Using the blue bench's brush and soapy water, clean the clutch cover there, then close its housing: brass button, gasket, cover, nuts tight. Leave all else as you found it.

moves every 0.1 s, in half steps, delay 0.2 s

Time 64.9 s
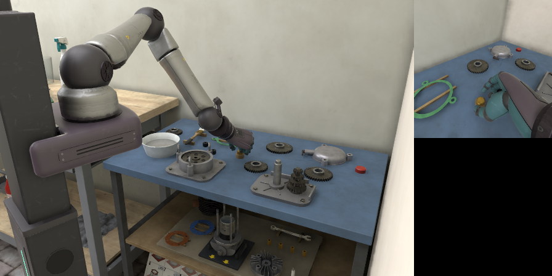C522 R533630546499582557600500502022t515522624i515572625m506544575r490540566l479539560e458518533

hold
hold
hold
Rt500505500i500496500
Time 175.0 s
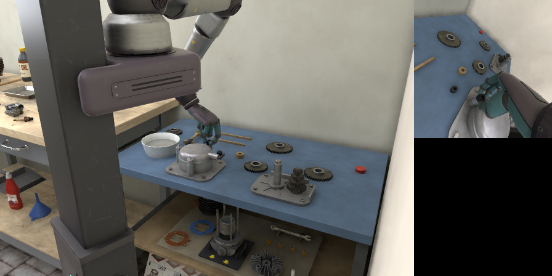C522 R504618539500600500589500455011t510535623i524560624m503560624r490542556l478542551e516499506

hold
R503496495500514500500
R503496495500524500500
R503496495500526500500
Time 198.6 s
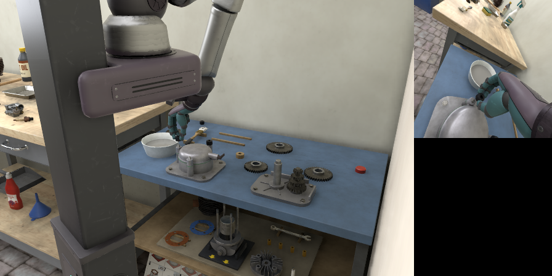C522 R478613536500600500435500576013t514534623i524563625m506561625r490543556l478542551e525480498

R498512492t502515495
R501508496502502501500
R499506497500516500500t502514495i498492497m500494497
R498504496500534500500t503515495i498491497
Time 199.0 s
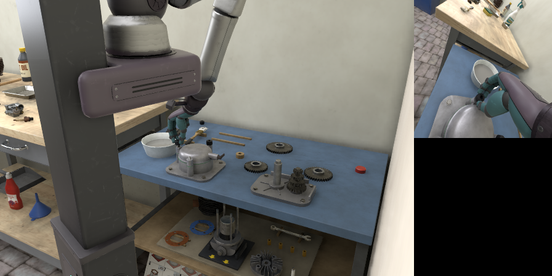C522 R477616534499600500434499576014t514533624i524562625m506561625r490543556l478542551e525482498

R493502496500560500500t503518493i498489496m500492496e413482554
R493498496500584500500t505523491i498488496m500490496e395484559
R495498497500604500500t506526489i498487495m500489495e382494560
R497498498499616497500t508528489m500488495
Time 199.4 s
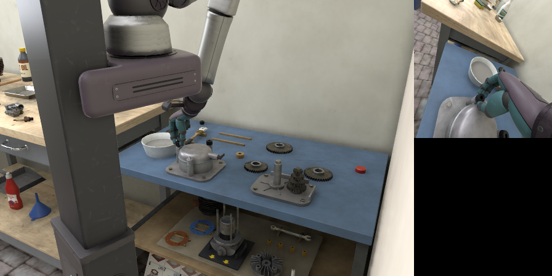C522 R477617534499600501448499585014t512533624i524561625m506561624r490543556l478542551e519481502

R498498496499626497500e396510543
R497498498499632497500t509527489m500489495
R498498496498634499500t509526490i497490496
R497498498498636499500t509524491m499490496
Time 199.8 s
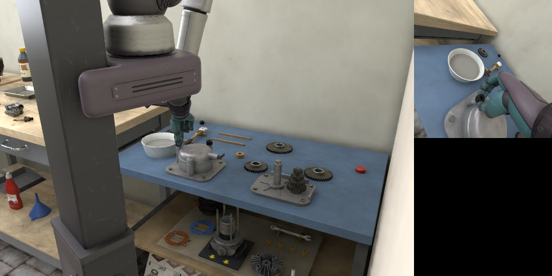C522 R477617534499600501510499599013t511533624i524560624m506560625r490543556l478542551e500481512

R497498498500636500500t508523491m499491496e465526513
R496498499500638500500i498490496
R496498499500636500500
R497498501499638502500t506524491
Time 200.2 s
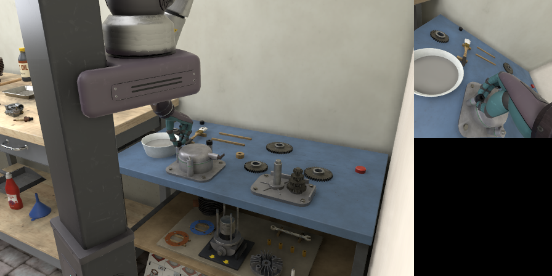C522 R477617534500600501578499563014t514532624i523561625m506560624r490543556l478542551e490484515

R497498501499636502500
R499498502499638502500t506525490i498487496m500490496
R500498500499636502500
R500498500499638502500t505525490
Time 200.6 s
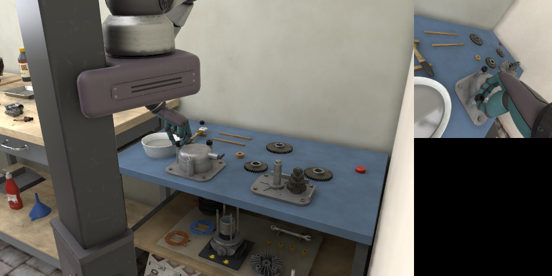C522 R477617534501600500599499487014t514533624i523562625m506560625r490543556l478542551e492491516

R503498499500636500500
R503498499500636500500t504524490m500491495
R504498498502636501500t503523491i499487496m500491496
R504498498502638501500
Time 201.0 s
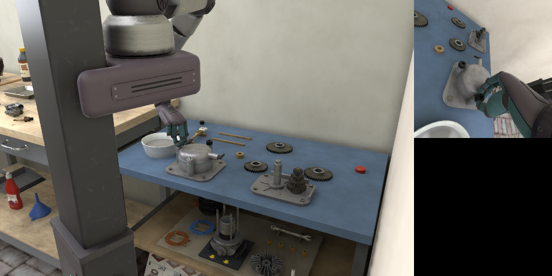C522 R477617534500600499560499420014t516533624i523563625m506560625r490543556l478542551e499500514

R505498496502638501500
R503498495500636500500t504522492i498489496m500492497
R503498495500620500500
R503498495499598502500t505521492i498490496m500493496
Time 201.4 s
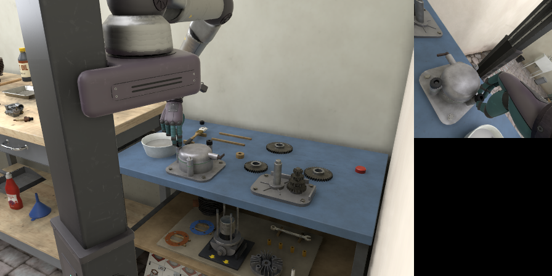C522 R477617534500600500484500401014t514533624i524562625m506560625r490543556l478542551e512505508

R502498494499564502500m500493497
Rt505521493i498491497
R501498496500512500500t506523491i498490496m500492496
Rt506524491i498489496
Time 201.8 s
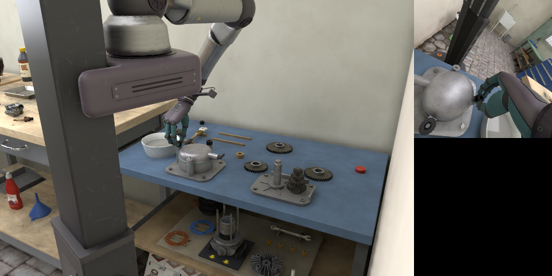C522 R477617534500600500431500428014t514533624i524561625m506560625r490543556l478542551e525506499

hold
R502498494t506525490i498488496m500491496
Rt503516495i499493498m500494498
R502498494500496500500t501503500i500499500m500499500
R502498494500488500500t500498500i500502500m500502500
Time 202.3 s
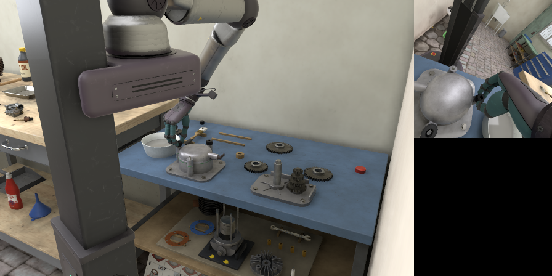C522 R477617535499600500427500432014t514533624i523562625m506560624r490543556l478542551e526506498

R501498496500476500500t500496500i500504500m500504500
R501500496501458498500t500496500i500505500m500505500
R499498497501434498500t501497500i500503500
R498498499501408498500i500501500r500499502l500499501
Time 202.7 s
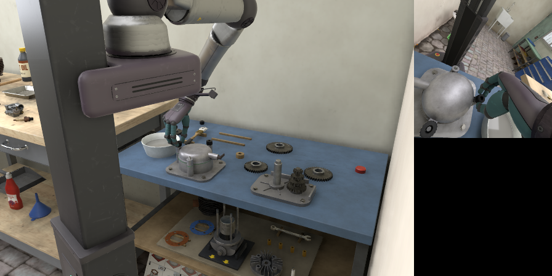C522 R477617534499600500433499426020t513529624i524564625m506563625r490543556l478542551e525507499

R498496499500386500500t501498500m500502500l500500503e413490554
R498498499500374500500i500501500r500498506l501498505
R498496499500368500500r500499504l500499503
R498496499501366498500r500497504l501498505
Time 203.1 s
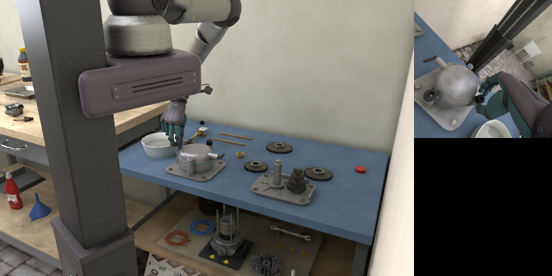C522 R477617534499600500482500402026t514526624i524567625m506567625r490542558l478541553e515506506

R498496499501366498500r500498503
R499496497501366498500r500499503l501499503
R498498496501366498500l500500502
R498498496501366498500r500500502
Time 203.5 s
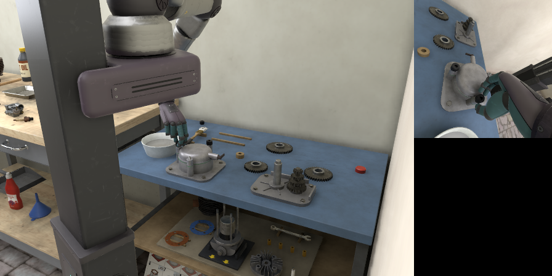C522 R477617534499600500558501418027t515526624i524568625m506567625r490539563l478539558e502501513

R498498496501366498500r500500502
R498498496501366498500r500501502
R498498496501366498500l501500500
R498498496500366500500
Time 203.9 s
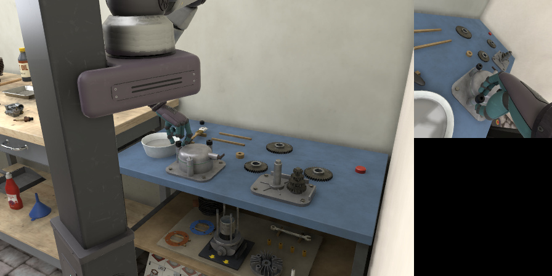C522 R477617534500600500599501484027t515526624i524568625m506567625r490539565l478539559e494493515

R498498496500368500500
R498496496500368500500
R499498494502366501500e532476488
R501498496502366501500
